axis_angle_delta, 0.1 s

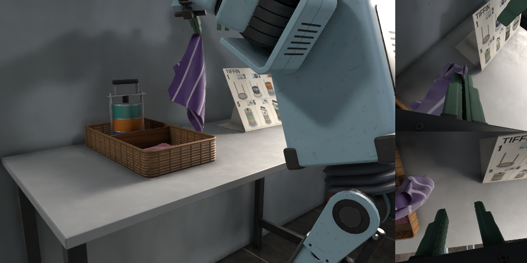R 526 -135 426, 9 -2 -100, 5 -100 2, 36. L 516 10 409, 32 -62 -71, -88 -47 0, 2. Base. Camera -365 800 304, 73 -65 -22, -67 -74 0

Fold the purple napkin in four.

right position: -0.4 -0.1 -0.3; rotation: 0.14 -0.54 0.83 4.8
left position: 0.2 0.6 1.7; rotation: 0.46 0.31 0.83 7.8; gripper: 0.0
